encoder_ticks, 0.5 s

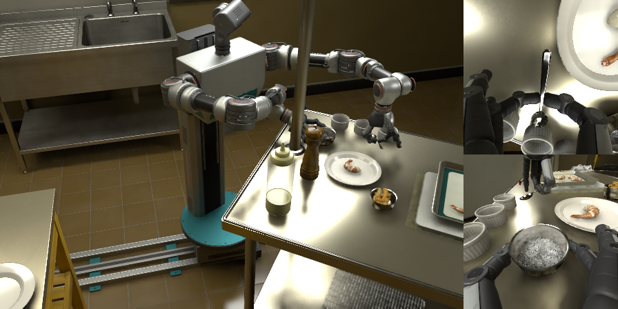R joints 100 0 -101 119 -160 85 12, 508 146 38, 85 44 -29, 47 -88 3, 76, tips 0 -49 145, 23 85 142, 0 44 147, -23 84 142. L joints 97 28 -85 54 -92 98 -102, 700 240 54, 5 2 -100, -60 -80 -4, 2, tips 0 12 128, 23 -79 145, 0 -7 130, -23 -79 144. Torso joints 635. Base. Camera 1434 -1106 1058, -62 51 -60, 64 77 0
3190,2053,894,3404,230,3019,2190,76,0,-49,145,23,85,142,0,44,147,-23,84,142,3152,2367,1075,2658,1003,3163,893,2,0,12,128,23,-79,145,0,-7,130,-23,-79,144,635,0,0,2048

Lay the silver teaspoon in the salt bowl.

3190,2053,894,3404,230,3020,2190,61,0,-44,145,23,85,142,0,36,147,-23,85,141,3122,2510,1161,3026,1019,3010,1104,0,0,9,126,23,-77,145,0,-2,127,-23,-77,145,635,0,0,2048
